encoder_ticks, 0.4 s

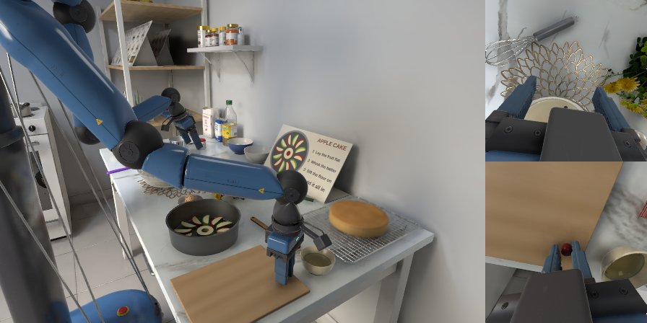R joints 14 31 50 0 -80 -149, 590 -341 28, 0 0 -100, 71 71 0, 21. L joints 25 -8 122 0 -91 0, 421 377 156, 35 16 -92, 43 -90 0, 94. Torso joints 729. Base. Camera 382 -851 502, 20 92 -34, 98 -21 0
2206,2398,2614,2049,1134,354,21,2337,1954,3435,2050,1015,2051,94,729,0,0,2048

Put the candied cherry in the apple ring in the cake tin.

2206,2400,2611,2049,1135,354,16,2337,1954,3434,2050,1015,2051,94,729,0,0,2048
